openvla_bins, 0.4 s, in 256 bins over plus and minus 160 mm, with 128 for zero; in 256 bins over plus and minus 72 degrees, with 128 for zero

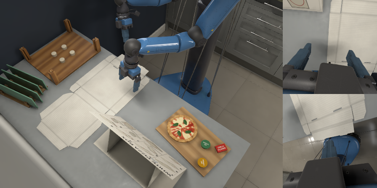R -87 -311 1369, 9 86 50, -63 -35 70, 0. L -63 -55 1190, -11 65 75, -68 -60 42, 94. Base. Camera 1109, -1 -56 -83

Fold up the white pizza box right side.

128 128 128 128 128 128 0 128 128 128 128 128 128 255 124 56 135
